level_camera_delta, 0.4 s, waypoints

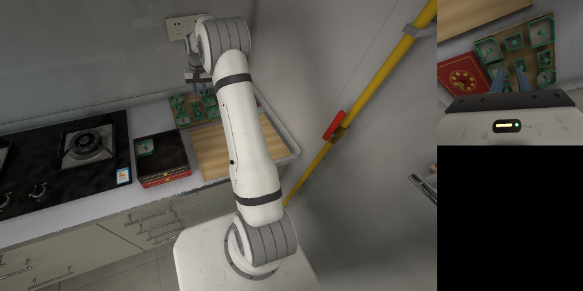R -86 575 729, 0 100 0, -99 0 -10, 28. Base. Camera 688, 0 80 60, 100 0 0

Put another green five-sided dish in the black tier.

R535522547500503500500 B500500500
